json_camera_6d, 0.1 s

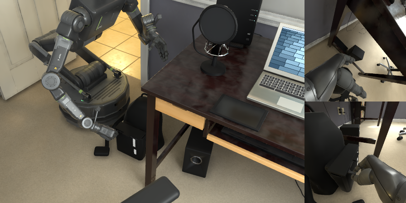R -229 196 1801, 29 28 92, 86 34 -37, 0, tips 15 42 124, 16 58 127, 6 45 63, -10 43 56, -21 42 51. L 34 -274 1679, -17 88 -44, -81 -38 -44, 96, tips 15 12 123, 21 -106 124, 4 -106 125, -13 -107 122, -28 -104 102. Camera 1506, 2 -77 -64
{"right": {"position": [-0.229, 0.196, 1.801], "rotation": [0.415, -0.898, 0.148, 0.864, 0.338, -0.374], "gripper": 0.000, "thumb": [0.015, 0.042, 0.124], "index": [0.016, 0.058, 0.127], "middle": [0.006, 0.045, 0.063], "ring": [-0.010, 0.043, 0.056], "little": [-0.021, 0.042, 0.051]}, "left": {"position": [0.034, -0.274, 1.679], "rotation": [0.555, -0.283, -0.783, -0.814, -0.382, -0.438], "gripper": 0.096, "thumb": [0.015, 0.012, 0.123], "index": [0.021, -0.106, 0.124], "middle": [0.004, -0.106, 0.125], "ring": [-0.013, -0.107, 0.122], "little": [-0.028, -0.104, 0.102]}}

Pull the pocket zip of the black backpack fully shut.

{"right": {"position": [-0.233, 0.194, 1.789], "rotation": [0.416, -0.897, 0.149, 0.864, 0.339, -0.373], "gripper": 0.000, "thumb": [0.015, 0.040, 0.124], "index": [0.016, 0.058, 0.126], "middle": [0.006, 0.045, 0.062], "ring": [-0.010, 0.043, 0.056], "little": [-0.021, 0.042, 0.051]}, "left": {"position": [0.034, -0.274, 1.679], "rotation": [0.555, -0.283, -0.782, -0.813, -0.383, -0.438], "gripper": 0.096, "thumb": [0.015, 0.012, 0.123], "index": [0.021, -0.106, 0.124], "middle": [0.004, -0.106, 0.125], "ring": [-0.013, -0.107, 0.122], "little": [-0.028, -0.104, 0.102]}}
